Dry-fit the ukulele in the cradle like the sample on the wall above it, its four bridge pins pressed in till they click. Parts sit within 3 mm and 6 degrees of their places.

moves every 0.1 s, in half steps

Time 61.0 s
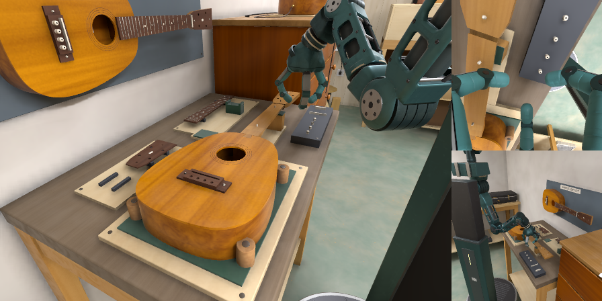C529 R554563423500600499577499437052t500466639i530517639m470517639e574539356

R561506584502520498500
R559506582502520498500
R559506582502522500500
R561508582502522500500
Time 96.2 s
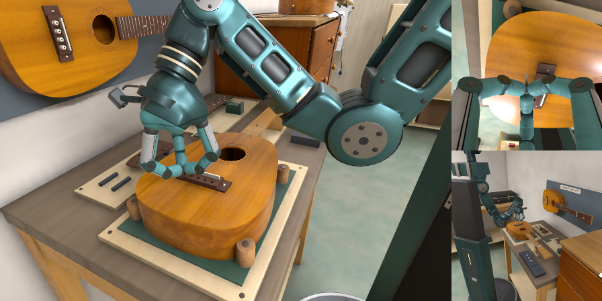C529 R484560337501600501574499568004t500489636i509505636m491505636e548540332

R563488532496528504500i497497498m501498499
R581494539498532500500i497497498m502498499
R590498544500534498500t500504497i497497497m501498499
R590502548502536498500i497497497m501498499
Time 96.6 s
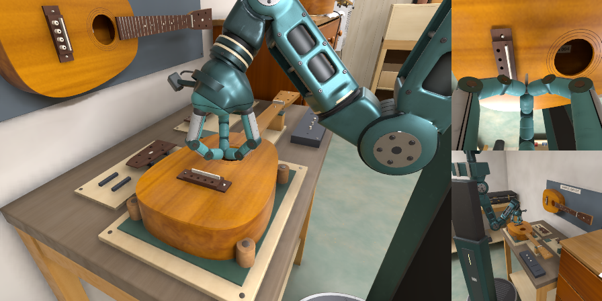C529 R502559346500600500588500547004t500489636i509505636m491505636e561544332

R584502550502536498500i497496497m501498499
R575502555500536498500t500503497i497496497m501498499
R565502560500536498500i497496497m501498499
R558502565502536498500i497496497m501498499
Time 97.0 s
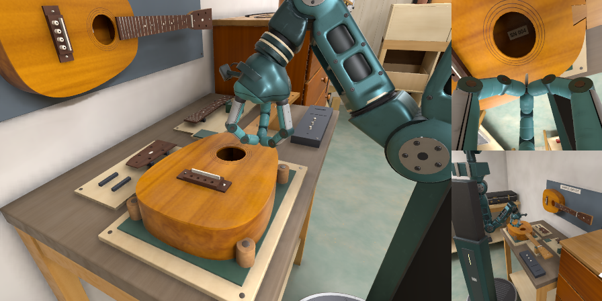C529 R518559359500600499598500521004t500489636i509505636m492505636e571545329

R554502567502536498500i498496497m501498499
R554502569500536500500i498496498m501498500
R554502569500536500500i498496498m501498500
R554504569502536498500t500504497i498496498m501498499
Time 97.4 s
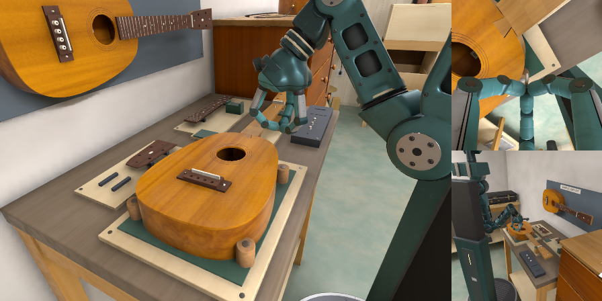C529 R531560373499600499600501493004t500489636i509505636m492505636e574545329

R554506569502536498500i498496498m501498499
R552508567496536498500i498496498m501498499
R550510567490534497500i498496498m500498500
R550512567486532497500i498496498m500498500
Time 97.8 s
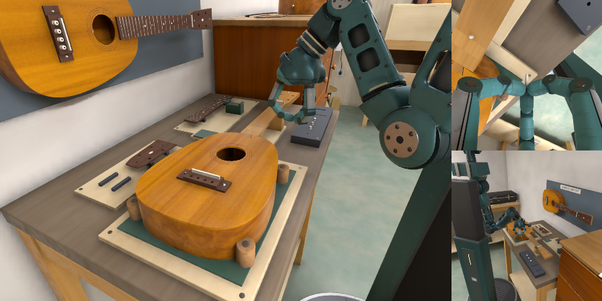C529 R542562388500600494594498467004t500489635i509505636m492505636e574545335

R550514565484530499500i498496498m500498500
R548516565482530498500i498496498m500498499
R547516562482530498500i498496498m500498499
R541518554484526499500i498496498m500498499
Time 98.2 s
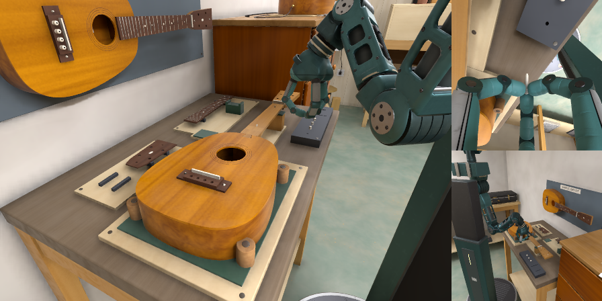C529 R553565402497598480584492447004t500489635i509505636m491505636e575543347

R532520543486522499500i498496498m500498500
R521518532480514500500i498496498m500498500
R512518523472504502500i498496498m500498500
R508520519465500505500i498496498m500497499
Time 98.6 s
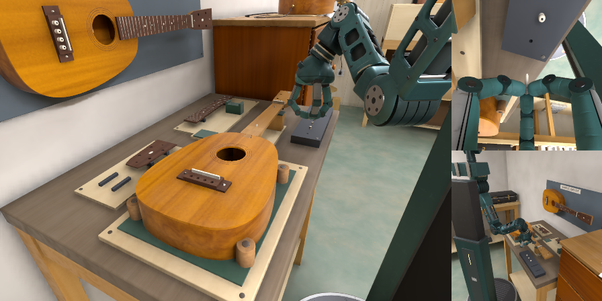C529 R557570408494592462580481443004t500489635i509505636m491505636e576539357

R507522517465500505500i498496498m500497499
R507522515465500505500i498496498m500497499
R507524515465500505500i498496498m500498500
R507524515467500505500i498496498m500498500
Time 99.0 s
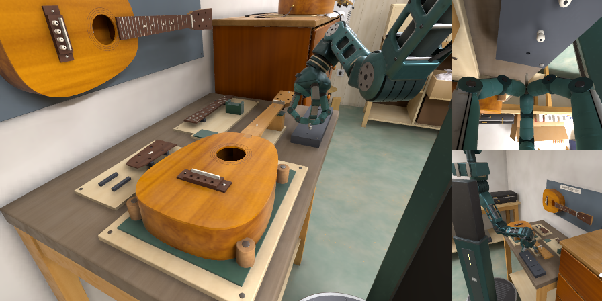C529 R558574411491578438581470450004t500489635i509505636m491505636e577532370

R505522512471500505500i498496498m500498500
R503514506484500503500i498496498m500497499
Ri498496498m500497499
R500500498500500500500i498496498m500497499
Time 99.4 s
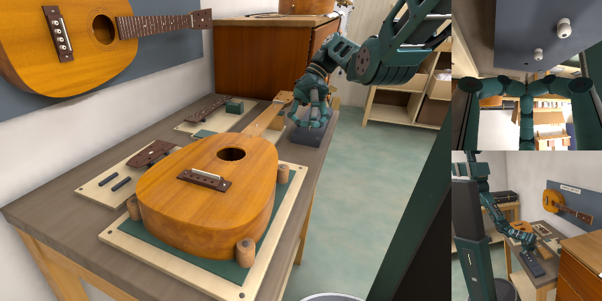C529 R559577412489571430582466453004t500489635i509505636m491505636e578527378

Ri498496498m500498500
Ri498496498m500498500
Ri498496498m500498500
Ri498496498m500497499
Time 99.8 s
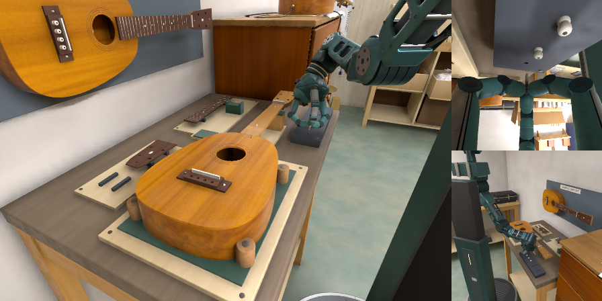C529 R559577412489571430582466453004t500489635i509505636m491505636e578527378

R500504502i498496498m500497499
R500508502i498496498m500497499
R500510502i498496498m500497500
R500508502i498496498m500498500
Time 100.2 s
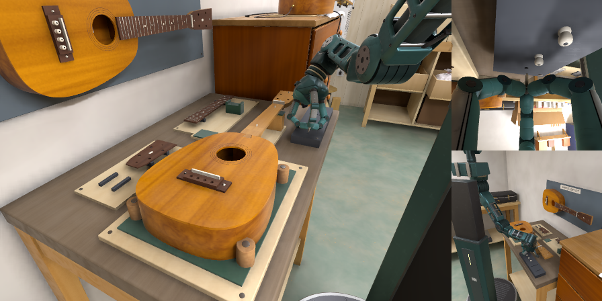C529 R559578412489571430582466453004t500489635i509505636m491505636e578526378

R500504502i498496498m500498500
R500502502i498496498m500497499
Ri498496498m500497499
Ri498496498m500497499
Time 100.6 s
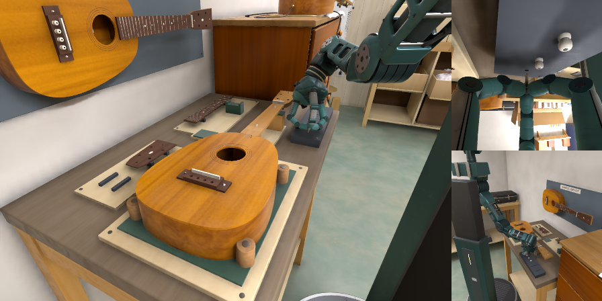C529 R559579412489571430582466453004t500489635i509505636m491505636e578526379

Ri498496498m500497500
Ri498496498m500498500
Ri498496498m500497500
R500502500i498496498m500497499
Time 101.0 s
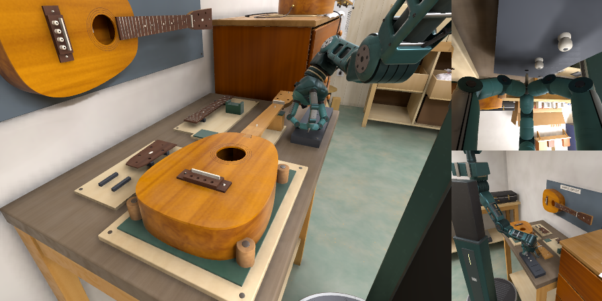C529 R559579412489571430582466453004t500489635i509505636m491505636e578526379

R500504500i498496498m500497499
R500506502i498496498m500497499
R502506502i498496498m500497499
R502506504504500500500i498496498m500497500
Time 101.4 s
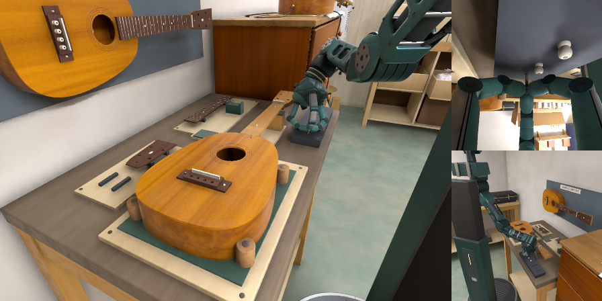C529 R559580413489571430582466453004t500489635i509505636m491505636e578525379

R500504504508500501500i498496498m500497500
R500504504514500499500i498496498m500498500
R500504504518500498500i498496497m500498499
R500504504518500498500i498496497m500498499
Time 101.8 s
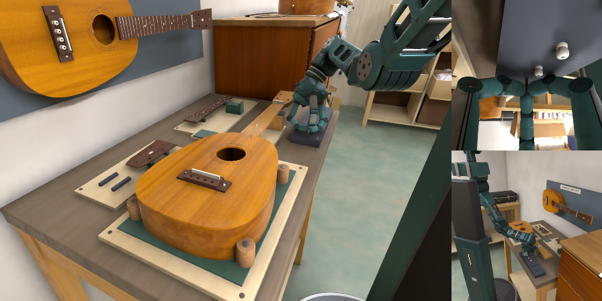C529 R559581414490578439581471450004t500489636i509505637m492505635e578529375

R500504504518500500500t500503498i498496498m500498500
R500504504518500500500i497496497m500498500
R500504504516500499500t500504497i497496497m500498500
Ri497496497m500498500
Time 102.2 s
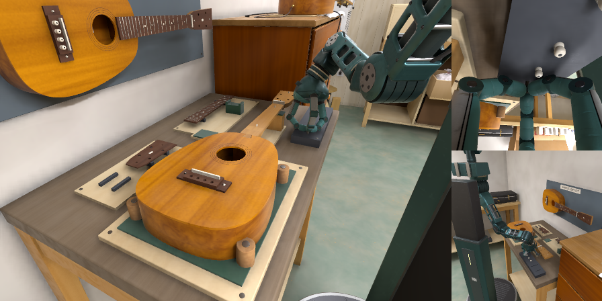C529 R559582415490586449581477446004t500490634i509505637m491505636e578533369

R500500498502500500500i497496497m501497500
R500500498i497496497m501497499
Ri497496497m501497499
Ri497496497m502497498
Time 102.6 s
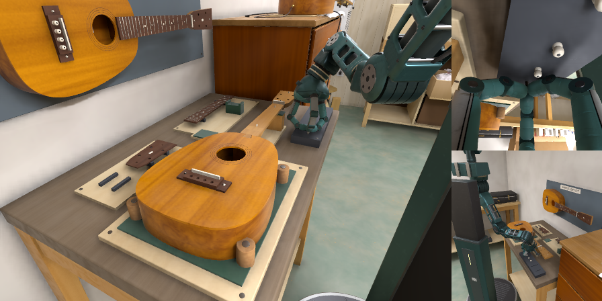C529 R559582415490586449581477446003t500492633i509505636m490506637e578533369

Rt500501500i497496498m502497498
Ri498497498m502498498
Rt500501500i499499500m501499500
Rt500500499i501500500m499500500
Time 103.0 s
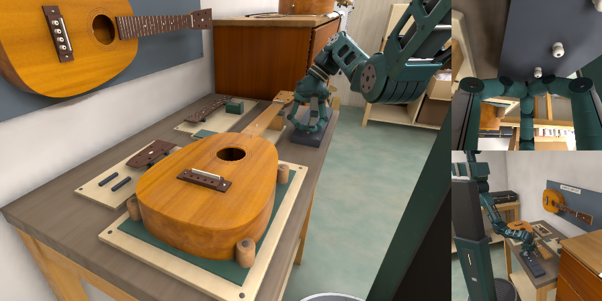C529 R559582415490586449581477446003t500492634i509505636m491505637e578533369

Rt500499500i501501500m499501500
Rt500497500i502501500m498501500
Rt500496500i502501500m497502500
Rt500493501i506503500m494503500
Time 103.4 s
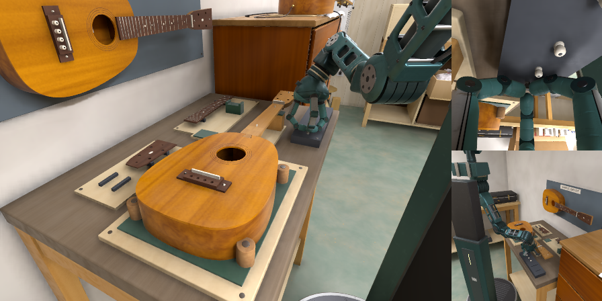C529 R559582415490585449581477446008t500488633i511506636m488507637e578533369

Rt500494502
Rt500495502i505503500
Rt500497502i504502501m498501500
Rt500498501
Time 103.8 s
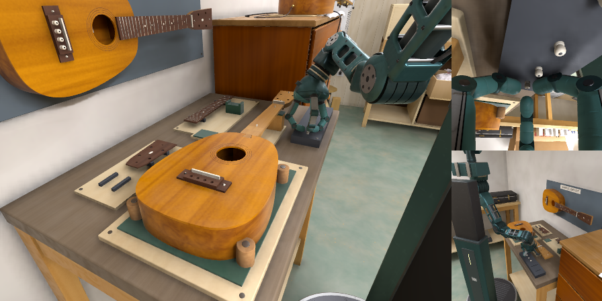C529 R559582415490586449581477446019t500482636i515509636m484509637e578533369

R502492504i503502501
R501482506
R501478506i501500501
R501478506502500500500i499499500
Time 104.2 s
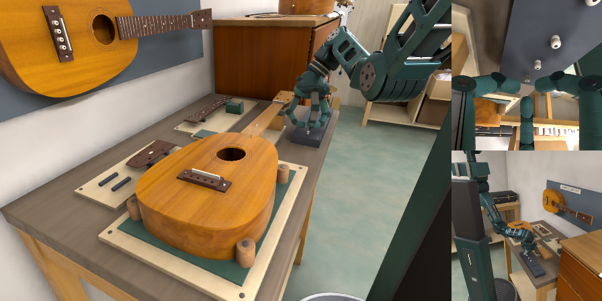C529 R559578416490586449581477446022t500482636i518510637m484509637e578532370

R502482504504500498500
R500488502508500499500
R498496498518500496500t500499500
R498498496529500495500
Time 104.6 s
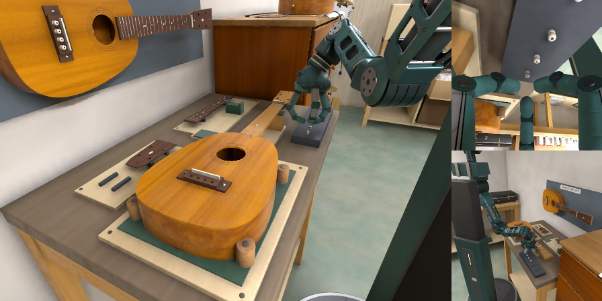C529 R559576417492591459581482444021t500481636i517510637m484509637e578534367

R499500494531500495500
R499502494531500495500
R500502496533500493500
R500502496533500493500
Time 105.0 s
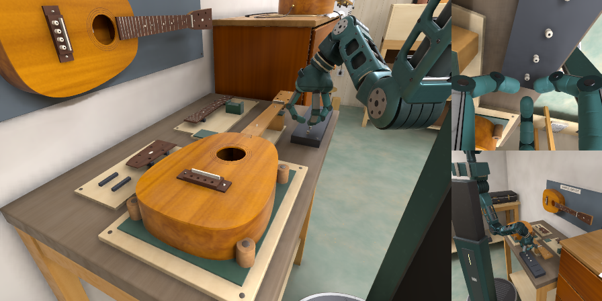C529 R559577416497598483580492441021t500481636i517510637m484509637e577540355

R499502494531500493500
R499502494529500495500
R500502496518500498500
hold
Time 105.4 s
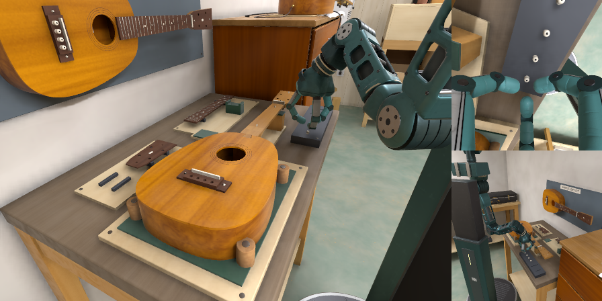C529 R559577416500600500580500440021t500481636i517510637m484509637e576543344

R500500502
hold
hold
hold
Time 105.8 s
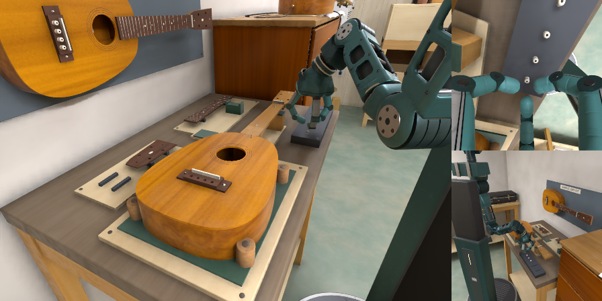C529 R559577416500600500580500440021t500481636i517510637m484509637e576543344

R500512498m501500500
R500522498500502498500t500501500
R500522500
R500518500
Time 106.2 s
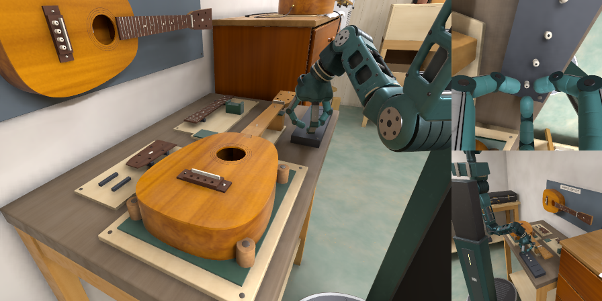C529 R559581416501600500579499439021t500481636i517510637m484509636e576544343

R500514500
R500512500
R500510500
R500510500
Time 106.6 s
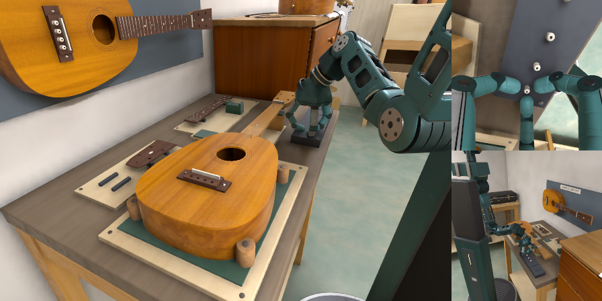C529 R559584416501600500579499439020t500482636i517510637m484509636e576544342

hold
hold
Ri499500500
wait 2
Rt500505500i496498500m504498500
hold
Ri496498500m504498500
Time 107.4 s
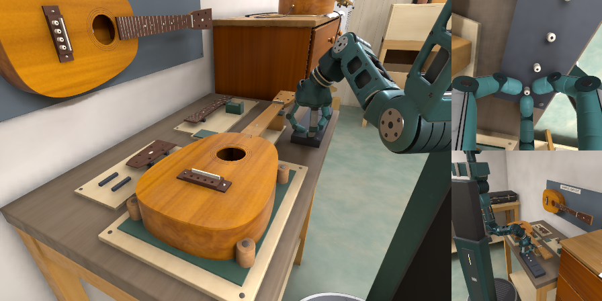C529 R559584416501600500579499439014t500485636i514508636m487508636e576544342

Rt500504500i496498500m504498500
Rt500504500i496498500m504498500
Rt500504500i496498500m504498500
Rt500504500i496498500m504498500
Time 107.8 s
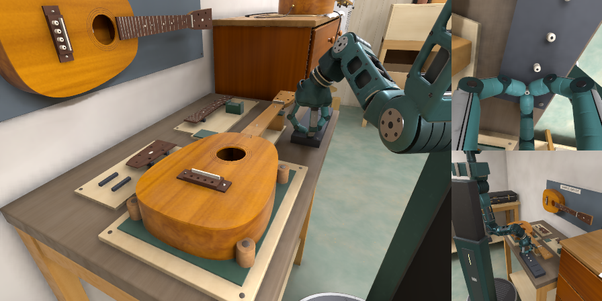C529 R559584416501600500579499439005t500489636i510506637m490506637e576544342

Rt500500499i499499499m501499499
Rt500502498i496498497m504498497
Rt500502497i496498496m504498496
Rt500503498i495497497m505497497
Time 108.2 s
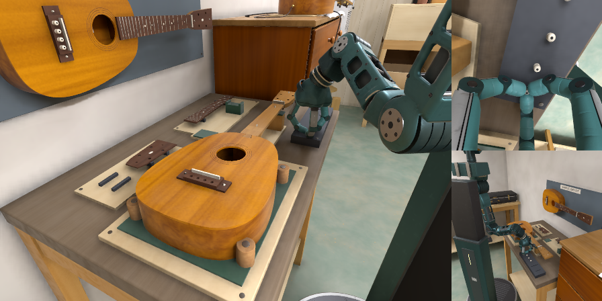C529 R559584416501600500579499439004t500490636i509505636m491505636e576544342

hold
hold
R500488500
R500476500
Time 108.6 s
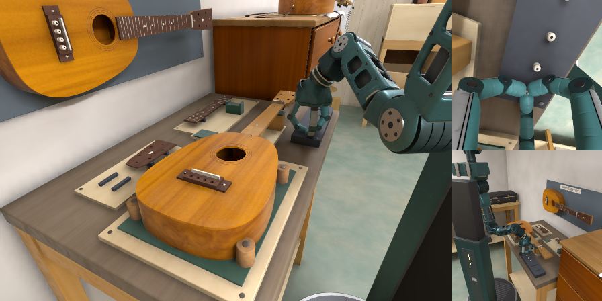C529 R559583416501600500579499439003t500490636i509505636m492505636e576544342

R498468498
R496466496
R493458489
R484450480500498500500
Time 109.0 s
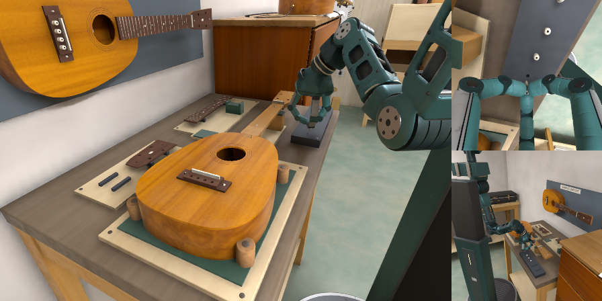C529 R559575415501600500579499439003t500490636i509505636m492505636e576543344

R469450465500490500500
R454454450500482500500
R441466439498474500500
R434476432498466500500
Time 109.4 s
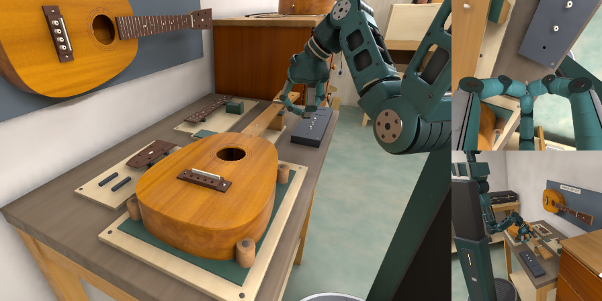C529 R549566405501600500586499450003t500490636i509505636m492505636e574544341

R434480430498464500500
R436482430498466502500
R438484426498466502500
R438486424500464502500
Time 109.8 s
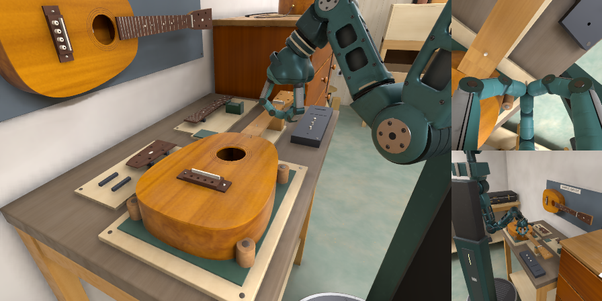C529 R535561389501600500597499475003t500490636i509505636m492505636e572545337

R443490423500464500500
R445494419498464500500
R447496417498466502500
R449498417498466502500
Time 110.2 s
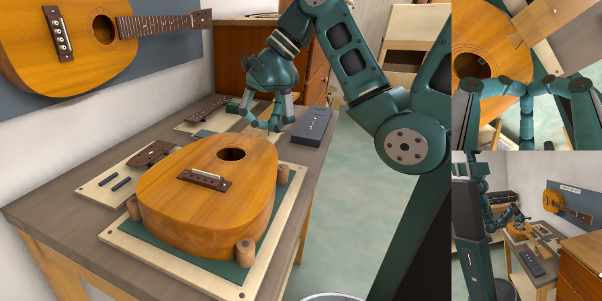C529 R522560371501600501600499502003t500490636i509505636m492505636e571545332

R449498417498464500500
R447498419498464500500
R438498428498466502500
R429500439498466502500
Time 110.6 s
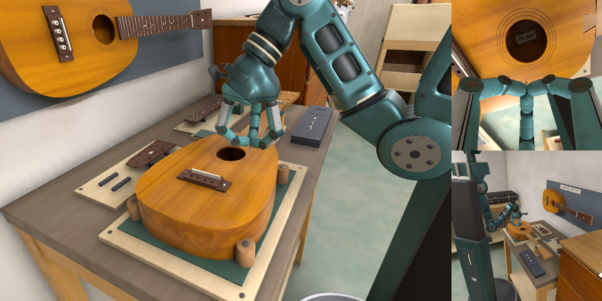C529 R510559354501600501596499529003t500490636i509505636m492505636e568545330

R420500451498466502500
R413500460498466502500
R420502469498472502500
R434506476498480500500
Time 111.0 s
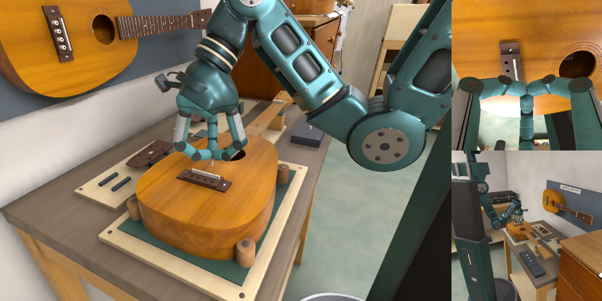C529 R493560344501600500586499551003t500490636i509505636m492505636e555542333

R451510484
R467512489500498502500
hold
R496502500
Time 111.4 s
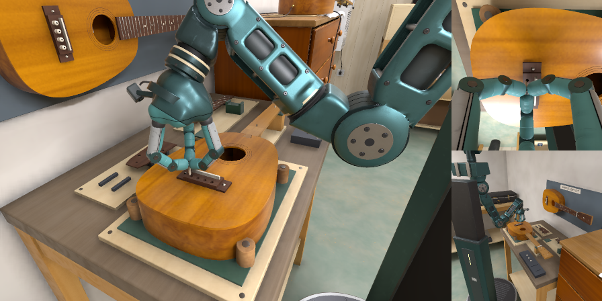C529 R485562341501600500584499555003t500490636i509505636m492505636e551541333

Rt500502499i496497496m504497496
hold
hold
R502502500502500498500i497497497m503497497
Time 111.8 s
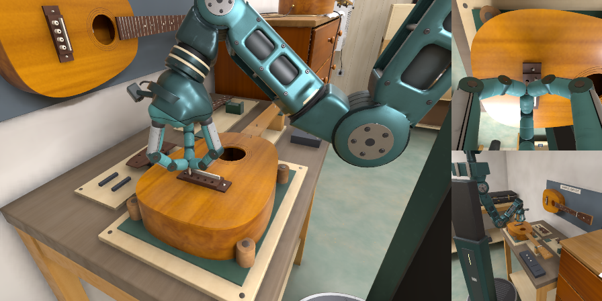C529 R485562341501600500584499555003t500490636i509505636m492505636e551541333

R502504500504500496500t500503499i497497497m503497497
R502506500i497497497m503497497
R500508500502500498500i496497498m504497498
R500510500i496497498m504496498
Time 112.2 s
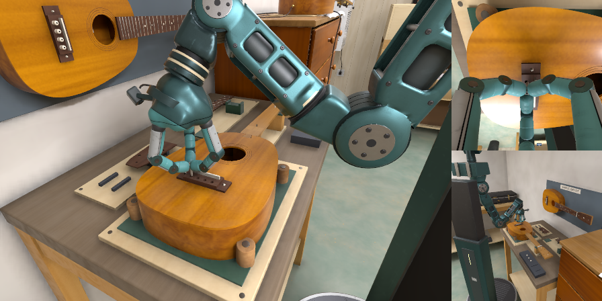C529 R485563341503600502584497555003t500490636i509505636m491505636e551541333

R500512500i496497498m504496498
R502514502i496497498m504497498
R502516502i497497498m503497498
Ri497497498m503497498
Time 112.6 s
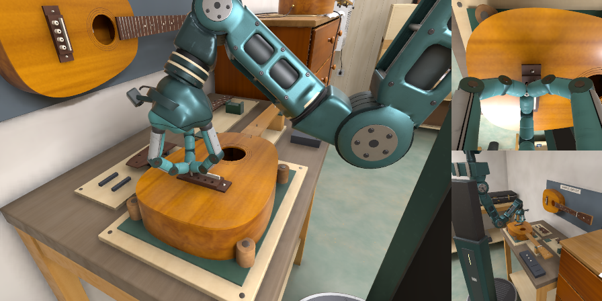C529 R485564342502600503584497555003t500490636i509505635m492505635e551541332

R500512500i497497498m503497498
Rt500503498i497497498m503497498
Ri497497498m503497498
Ri497497498m503497498
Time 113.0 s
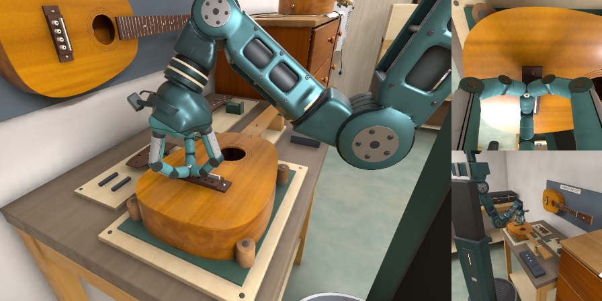C529 R485565342503600503584496555003t500490636i509505636m492505636e552541332

Ri497497498m503497498
Rt500502498i498497498m502497498
Rt500501499i499499499m501499499
Rt500499500i501500500m499500500
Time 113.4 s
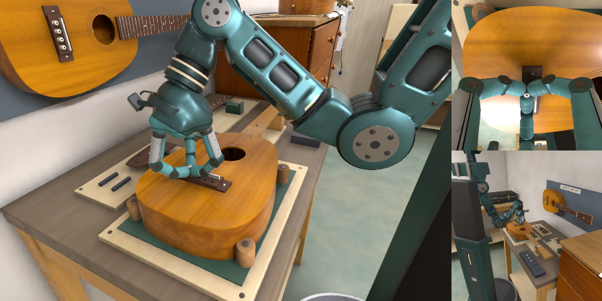C529 R485565342503600503584496555004t500490636i509505636m492505636e552541332

Rt500499500i501501500m499501500
Rt500498500i502501500m498501500
Rt500497500i502501500m498501500
Rt500495500i504503500m495503500
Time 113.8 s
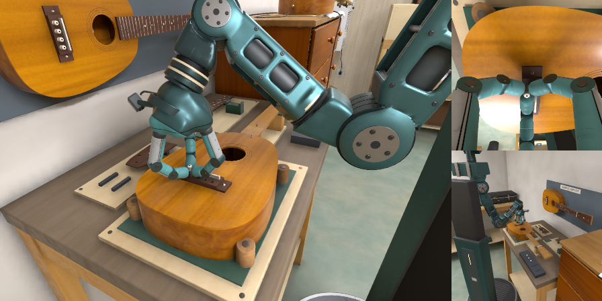C529 R485565342503600503584496555008t500487636i511506636m490506636e552542332

hold
hold
Rm499501501
hold
hold
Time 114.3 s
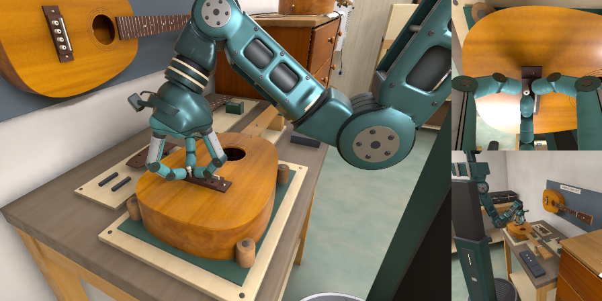C529 R485565342503600503584496555017t500483636i514508636m486508636e552542332

R500486500
R500474500
R500480500
hold
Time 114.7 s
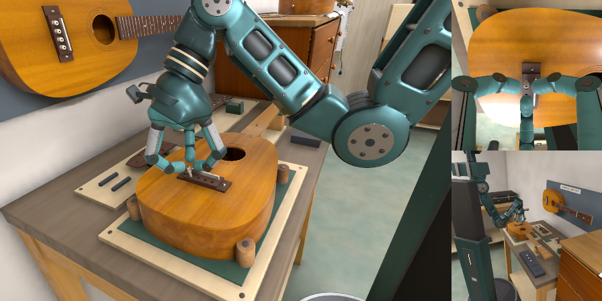C529 R485562342503600503584496555017t500483636i514508636m486508637e550541333

hold
hold
R498500502498500504500t500505500i496498501m505497500
R498500502495500506500
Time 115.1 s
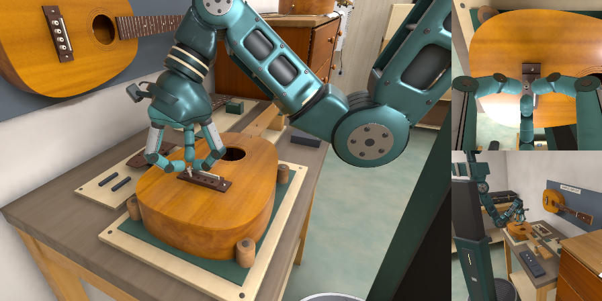C529 R485562342501600501584498555013t500486636i513508637m487507637e551541333

R500500500496500504500t500505500i496498500
Rt500504500i495497500m505497500
R500502500t500504500i495497500m505497500
Rt500504500
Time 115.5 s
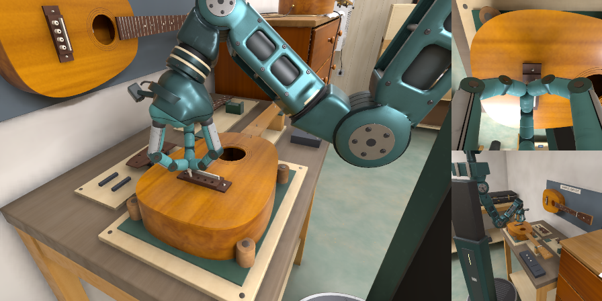C529 R485562342500600500584500555001t500491636i508505637m493504637e551541333

R500506500t500505500i495497499m504498499
R500510500t500502499i497498498m503498498
R502514500t500502498i496498497m505497497
R506518499t500508494i489494491m512493490
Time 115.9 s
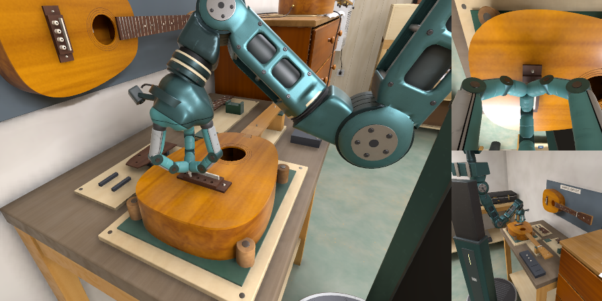C529 R485563342499600500584500555000t500492636i507504636m493504638e552541333

R504522498t500513490i483490484m518489483
R502526500t500515489i480489482m521488479
R500528502m521488480
R498526502
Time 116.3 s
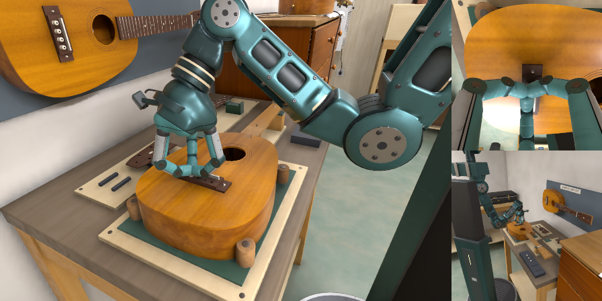C529 R486565341499600500584501555000t500494635i506504635m494504636e554542332

hold
hold
R496512502
R498496502
